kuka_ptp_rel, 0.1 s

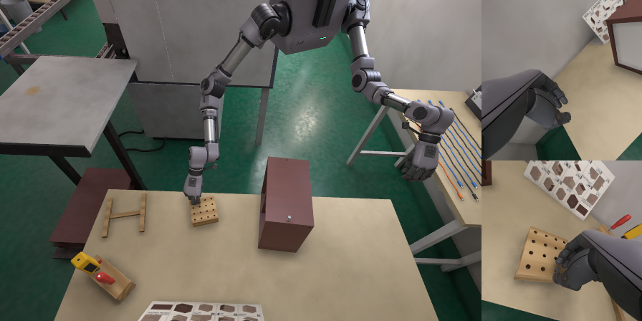R joints -11 42 65 29 -26 30, 342 -665 831, 0 0 -100, 83 -55 0, 17, tips 15 31 124, 22 63 126, 5 63 125, -11 40 66, -27 37 60. L joints 52 -14 56 11 -75 -31, 712 66 1112, 3 -2 -100, -76 65 -4, 16, tips 15 -31 124, 22 -62 125, 5 -62 125, -12 -63 122, -32 -64 110. Torso joints 610. Base. Camera 918 -746 1855, -54 28 -79, 42 91 3

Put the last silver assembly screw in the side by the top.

R: PTP_REL {A1 0.46, A2 -0.32, A3 -0.75, A4 0.20, A5 0.29, A6 -0.70}
L: GRIP(17.0)
